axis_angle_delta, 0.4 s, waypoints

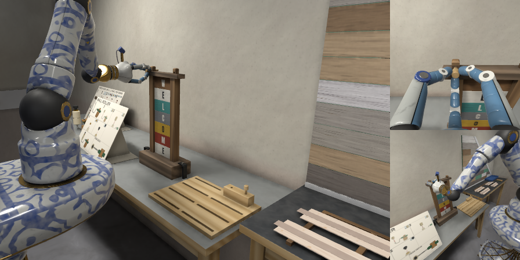R 589 338 407, 100 -3 1, -2 -87 -50, 14, tips 0 -15 146, 15 8 146, -11 7 146. Base. Camera -153 -739 497, 67 69 -27, 72 -70 2

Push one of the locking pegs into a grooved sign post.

position: -0.3 0.0 0.0; gripper: 3.1; thumb: 0.0 -0.9 0.0; index: 0.6 0.3 0.0; middle: -1.0 0.6 0.0
base: 0.0 0.0 0.0
